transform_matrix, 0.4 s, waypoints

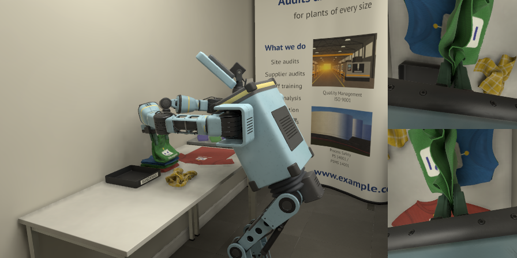R 629 -57 175, -7 18 -98, 100 -1 -7, 6. L 628 52 166, -9 -17 -98, -100 2 9, 7. Base. Camera -533 1592 616, 49 -85 -19, -87 -50 -4
right matrix: 0.019 0.997 -0.069 0.629 0.984 -0.006 0.178 -0.057 0.177 -0.072 -0.982 0.175; gripper: 0.006
left matrix: -0.009 -0.996 -0.092 0.628 -0.985 0.024 -0.171 0.052 0.173 0.089 -0.981 0.166; gripper: 0.007
base: 0.000 0.000 0.000

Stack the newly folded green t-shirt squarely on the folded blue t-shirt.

right matrix: 0.018 1.000 -0.018 0.649 0.984 -0.014 0.176 -0.056 0.176 -0.021 -0.984 0.152; gripper: 0.005
left matrix: -0.016 -0.999 -0.044 0.647 -0.985 0.024 -0.172 0.052 0.173 0.040 -0.984 0.143; gripper: 0.006
